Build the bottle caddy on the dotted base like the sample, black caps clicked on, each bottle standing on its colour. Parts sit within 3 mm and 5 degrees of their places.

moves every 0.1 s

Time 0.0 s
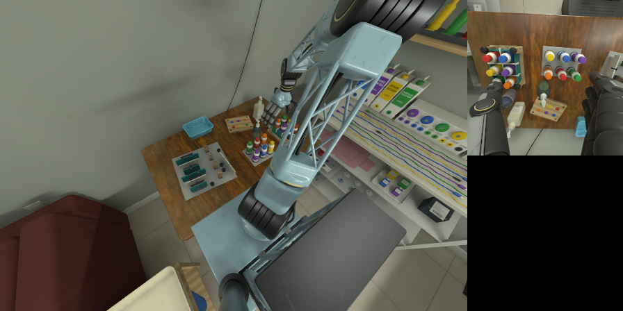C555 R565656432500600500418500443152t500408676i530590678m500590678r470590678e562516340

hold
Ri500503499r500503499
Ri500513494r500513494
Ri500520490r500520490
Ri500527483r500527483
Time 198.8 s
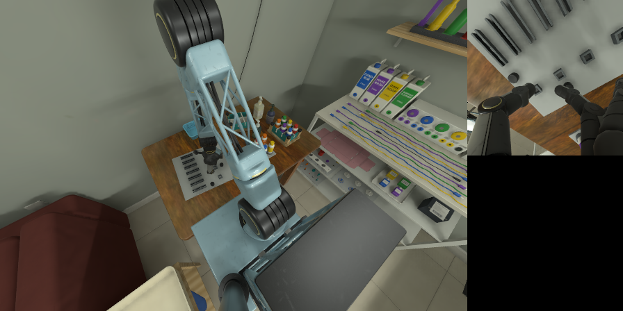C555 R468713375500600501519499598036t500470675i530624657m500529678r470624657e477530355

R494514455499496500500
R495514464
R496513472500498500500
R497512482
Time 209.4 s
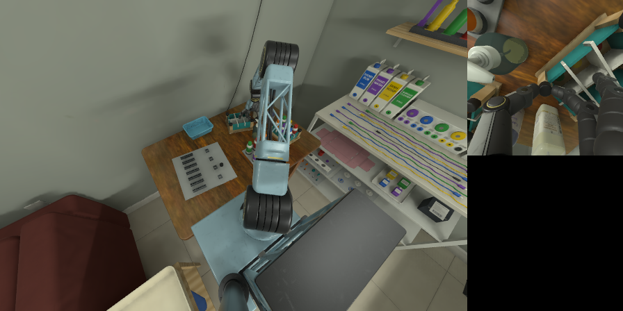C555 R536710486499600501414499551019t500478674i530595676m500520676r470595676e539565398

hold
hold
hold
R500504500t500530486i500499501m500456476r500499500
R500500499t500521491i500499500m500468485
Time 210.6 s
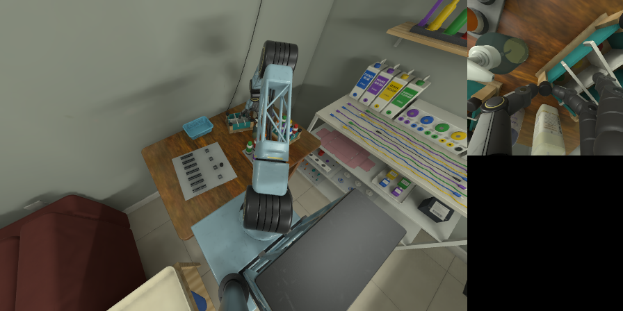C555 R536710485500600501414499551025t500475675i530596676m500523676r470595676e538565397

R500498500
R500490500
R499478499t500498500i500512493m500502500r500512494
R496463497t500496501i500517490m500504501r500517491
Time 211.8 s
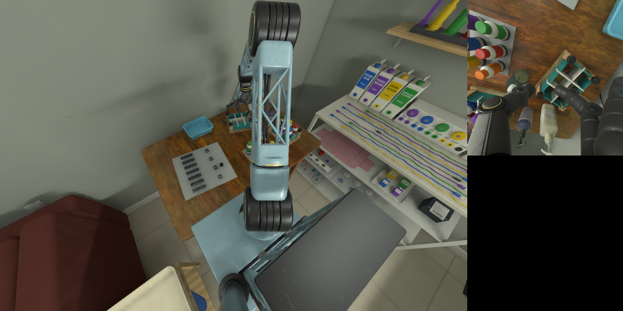C555 R515680466500600501426499568036t500469676i530623659m500528678r470624657e525536377

R463509454499512500500i500502498
R465514453499512500500
R467518453499512500500
R469520453500511500500
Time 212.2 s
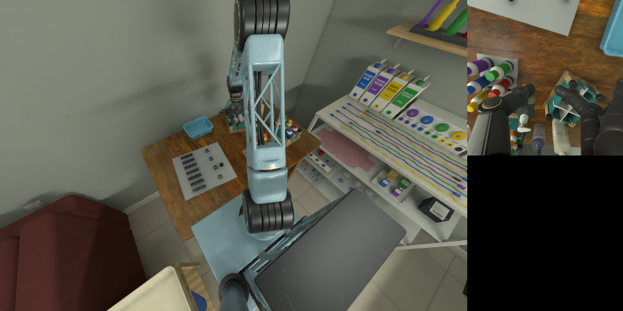C555 R501685447500600501439499579036t500469676i530625657m500528678r470624657e515530370

R472523452500511500500
R474524452499511500500
R476526452499511500500
R477528452499511500500
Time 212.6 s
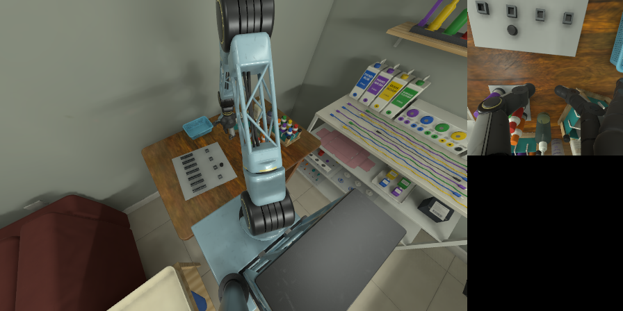C555 R490695428500600500452500588036t500469676i530625657m500528678r470624657e505528366

R479530451500510500500
R481530452500510500500
R484531453500510500500
R487531457499509500500
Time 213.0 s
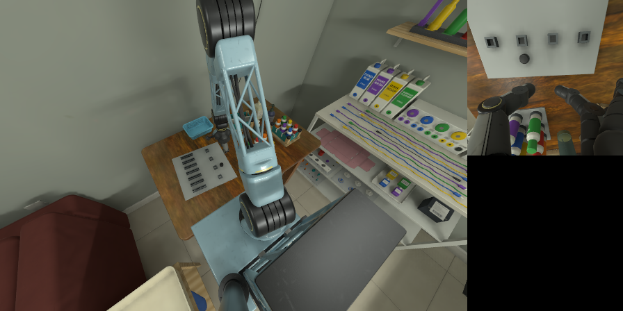C555 R482707408500600501465499594036t500469676i530625657m500528678r470624657e495531365

R490531461499508500500
R492527469500506501500
R495523475500504501500
R497517485500503500500
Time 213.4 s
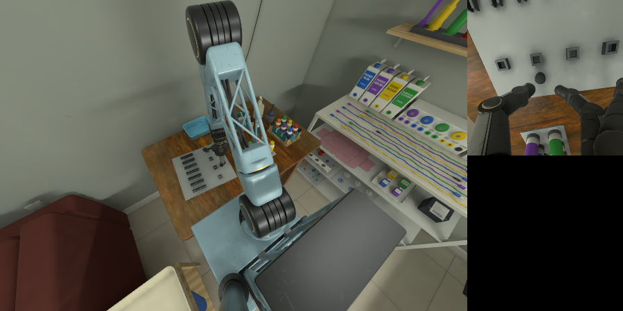C555 R479718395500600500474500597036t500469676i530625657m500528678r470624657e488536369

R499513492
R500507497
hold
hold
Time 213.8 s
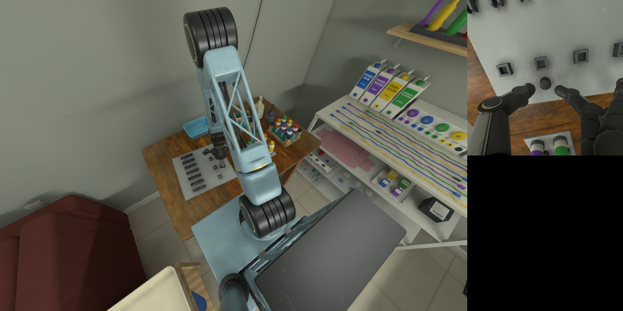C555 R479722393500600500476500597036t500469676i530625657m500528678r470624657e486539371

hold
R500507500
R500514501
R500517501
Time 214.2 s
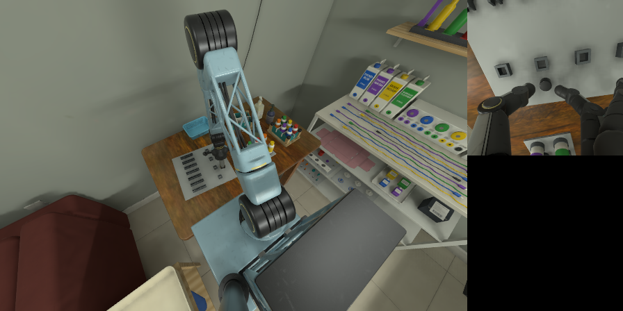C555 R479724393500600500476500597036t500469676i530625657m500528678r470624657e485541373

R500513500
hold
R500502500
hold
hold
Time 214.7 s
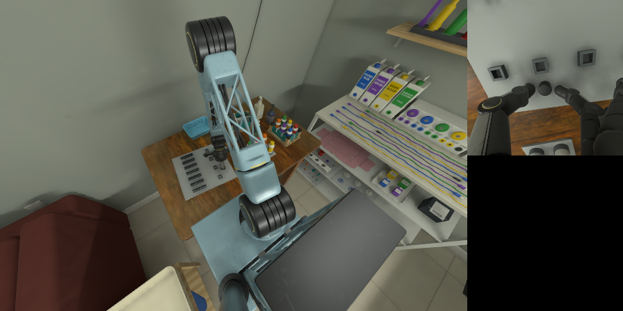C555 R479728393500600500476500597036t500469676i530625657m500528678r470624657e485544375

hold
Rt500503500m500497500
Rt500504500m500496500
Rt500504500m500496500
Rt500504500m500496500
Rt500504500m500496500
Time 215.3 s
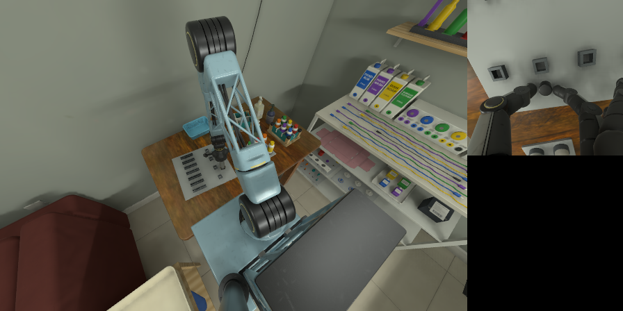C555 R479728393500600500476500597028t500473676i530625657m500524678r470624657e485544375

Rt500504500m500496500
Rt500504500m500496500
Rt500501500i500499501m500498500
Rt500504499i500495504m500494498r500497503
Ri500493506m500493497r500493506
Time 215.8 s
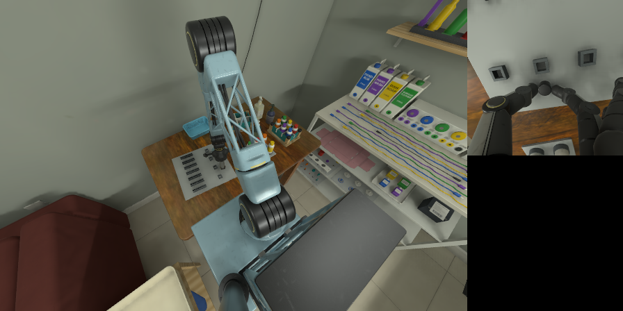C555 R479728393500600500476500597023t500475676i530622659m500521678r470623659e485544375

Rt500505498i500493506m500492497r500493506
Ri500492506m500493498r500492506
Ri500492506r500492506
Ri500492506r500493505
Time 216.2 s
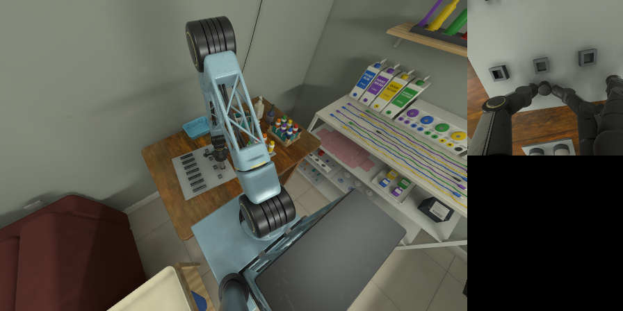C555 R479728393500600500476500597022t500476675i530613667m500521678r470613667e485544375

Rt500505499i500492505r500493505
R500498500
R501491502
R503481506500499500500i500495503
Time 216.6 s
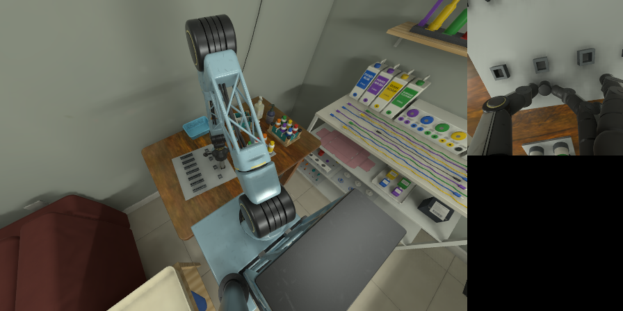C555 R479726393500600500475500597022t500476676i530606671m500521678r470607670e485543374

R508473518500496500500
R513470532500494500500
R518471544500492500500
R521474549500491500500
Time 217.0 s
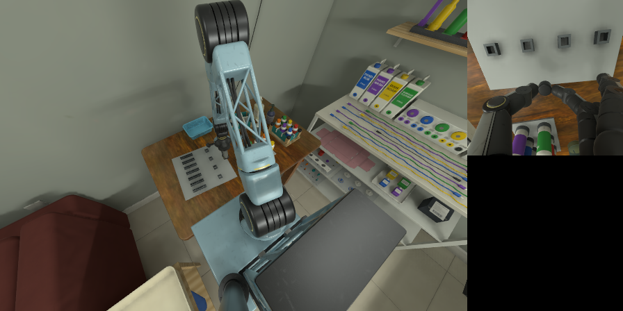C555 R484714407500600500467500594022t500476676i530602673m500521678r470607671e493536371

R522477551500491500500
R522480552500491500500
R522482553500490500500
R522483553500490500500
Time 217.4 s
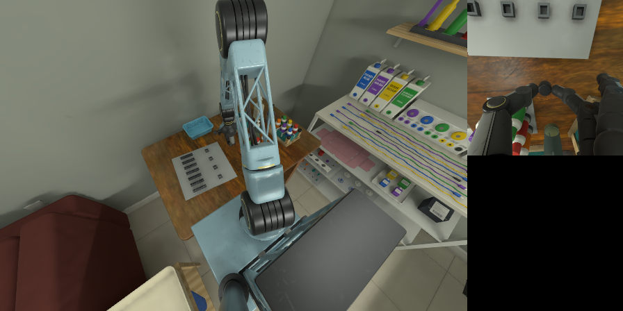C555 R493706428500600500454500589022t500476676i530602673m500521678r470607671e505535373

R523485553500490500500
R522486553501490500500
R522487553501490500500
R522487554501490500500
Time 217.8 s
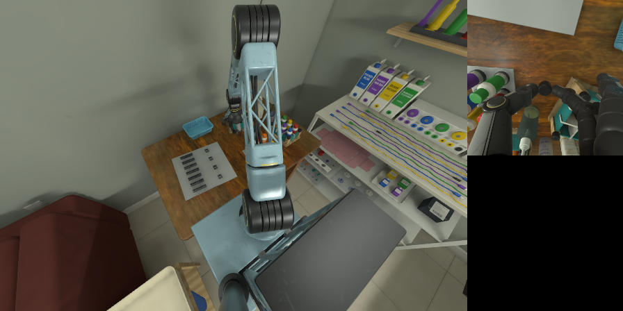C555 R502700449500600500442500582022t500476676i530602673m500521678r470607671e514539379

R523488554500490500500
R523489555500490500500
R523490554501490500500
R522491554501490501500
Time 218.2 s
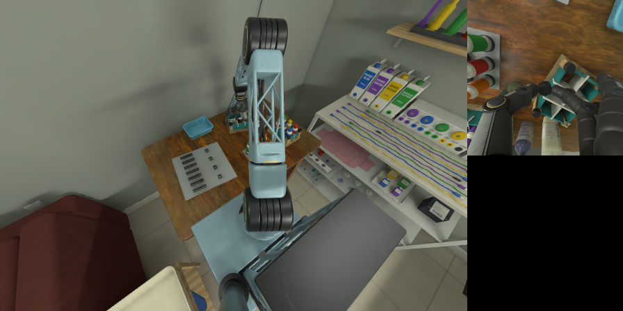C555 R511696471500600500431500572022t500476676i530602673m500521678r470607671e522547386

R523493554501490501500
R523494555501490500500
R522496555501490500500
R522497554501490500500
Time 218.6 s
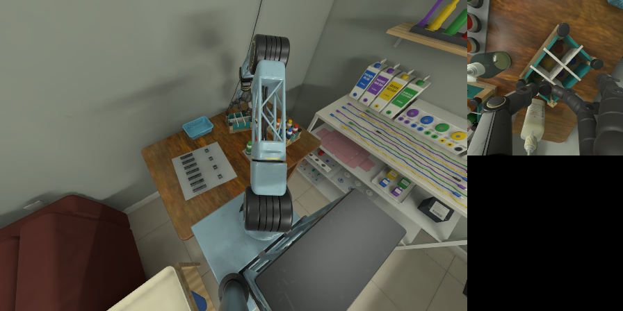C555 R520693493499600500421500562022t500476676i530602673m500521678r470607671e530560395

R521501551501491500500
R519504546501492500500
R514509537501493500500
R512511528501495500500
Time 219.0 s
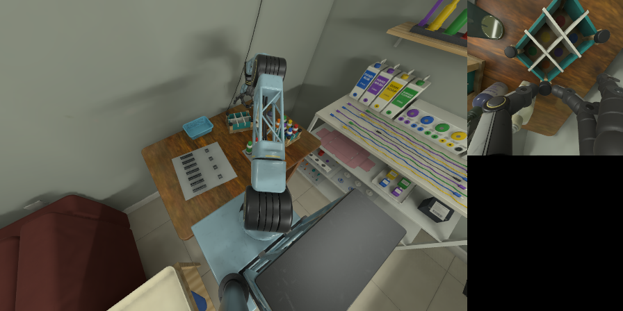C555 R527695510499600500415499553022t500476676i530602673m500521678r470607671e534578404

R507512517501497500500
R503510509
R500506503
R500503500
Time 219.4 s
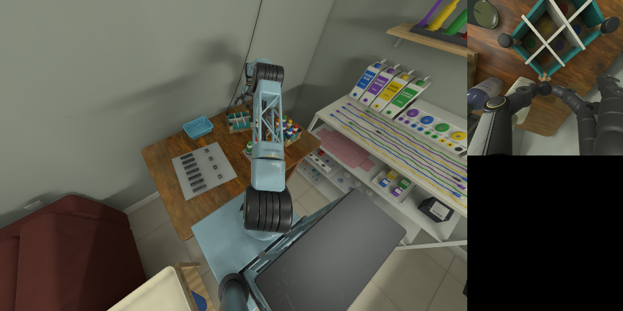C555 R529699514499600500414499551022t500476676i530602673m500521678r470607671e534586407

R500500500501500500500
hold
hold
hold
R500509500
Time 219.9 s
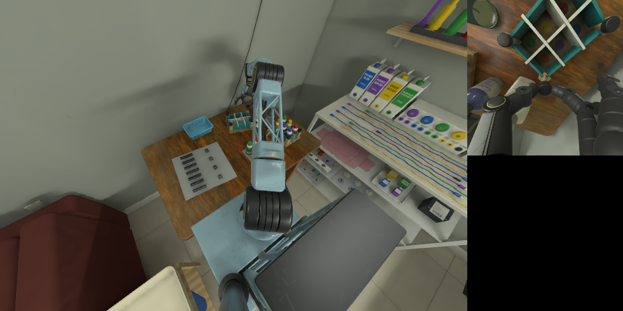C555 R529699514499600501414499551022t500476676i530602673m500521678r470607671e534586406

R500517500
R500520500
R500515500
hold
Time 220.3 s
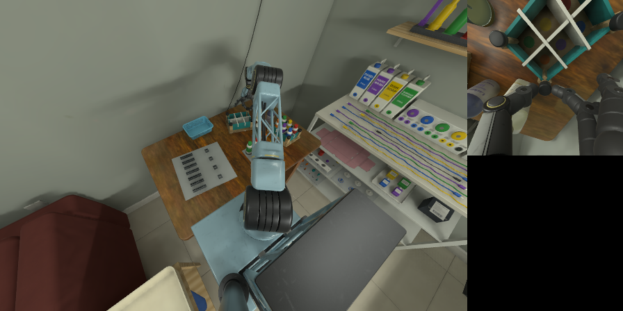C555 R529705514499600501414499551022t500476676i530602673m500521678r470607671e534590407

R500503500
hold
R500500500
hold
R500501500
